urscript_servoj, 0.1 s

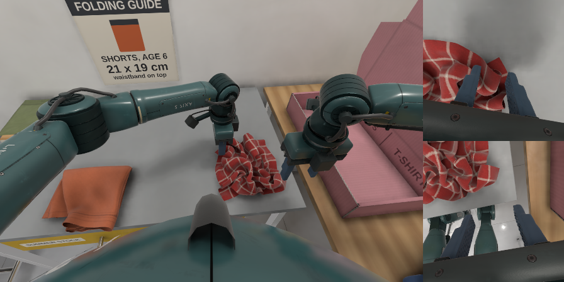R joints 90 56 -100 128 -97 82 -115, 351 -200 912, 1 -1 -100, 12 -99 1, 56. L joints 73 3 -89 63 -105 82 -23, 505 -29 819, 0 -1 -100, 99 10 0, 36. Torso joints 392. Base. Head 0 50. Camera 106 0 1315, 64 0 -77, 0 -100 0
servoj([1.5693, 0.9748, -1.7447, 2.2259, -1.6866, 1.4399, -1.9997]) # right
rq_move(126) # right
servoj([1.2673, 0.0498, -1.5616, 1.1078, -1.8384, 1.4239, -0.3933]) # left
rq_move(172) # left
set_torso([0.392])
set_base([0.000, 0.000, 0.0000])
set_head([0.0002, 0.8710])

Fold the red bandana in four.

servoj([1.2476, 0.0435, -1.5716, 1.0831, -1.8499, 1.3993, -0.4064]) # left
set_base([0.000, 0.000, 0.0001])
